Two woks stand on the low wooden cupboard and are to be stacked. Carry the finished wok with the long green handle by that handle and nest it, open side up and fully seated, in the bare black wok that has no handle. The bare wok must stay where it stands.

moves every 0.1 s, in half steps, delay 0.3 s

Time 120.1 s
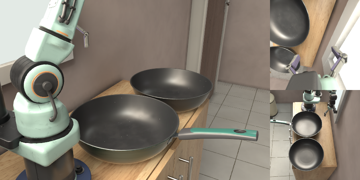C524 R449552445503600503400503496092e478483393

hold
R514502500500498500500
R536504499503494500500
R571508496507480500500
R605512492514466500500
R627514486520454501500
R639516478524448500500
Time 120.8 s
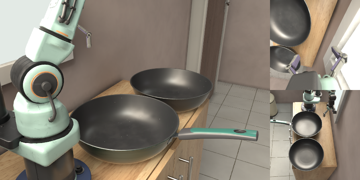C524 R451553445502600503400503495092e479483392

R641518467528444498500e559508392
R639518458528444495500e553514389
R635520448529444492500e547520386
R632520441527446490500e538524385
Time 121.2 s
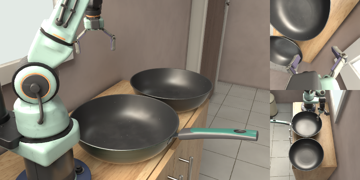C524 R473555443500599515405504470092e487482380

R627522430528446488500
R624524422530446486500
R618524414530446484500
R611526407531448481478
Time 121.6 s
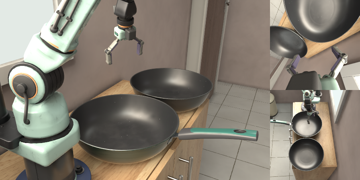C524 R494558435496595530419514444092e496485362

R604528402531448478500
R598530396531450478500
R592534391530450476500e493552404
R584540387531452475500
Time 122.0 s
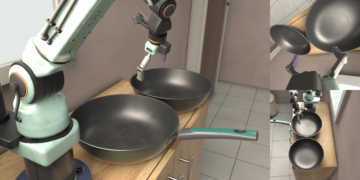C524 R513562421493590544440531426091e498491343

R574550386530454474500
R565560391530458474500
R548564412524468478500
R530562445
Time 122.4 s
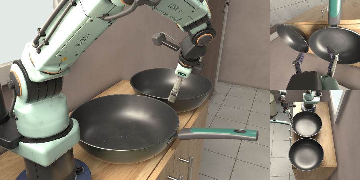C524 R528568404490582557467551421070e497499327

R513548474
hold
hold
R500504500
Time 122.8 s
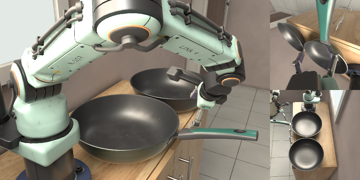C524 R536578391489575565486564424070e497508318

R498502501500500500500
hold
R498504501
R498520504
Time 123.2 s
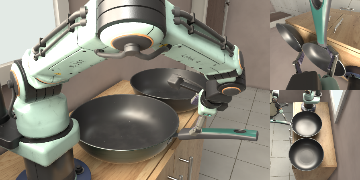C524 R536580390489575565487564424070e498509317

R495540511
R491568521
R489584530500502500500e540556504
R487586536
R488574535
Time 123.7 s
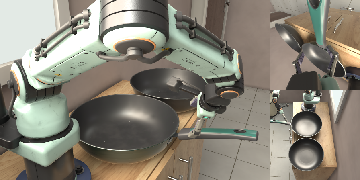C524 R536583391489575565486564424070e500511318

R492554530
R496536522
hold
R499508506
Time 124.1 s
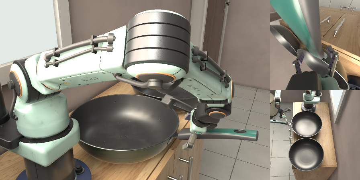C524 R534596396489575565486564424070e506520319

hold
R498500501500500500460
R500500500500500500460
R500500500500500500460
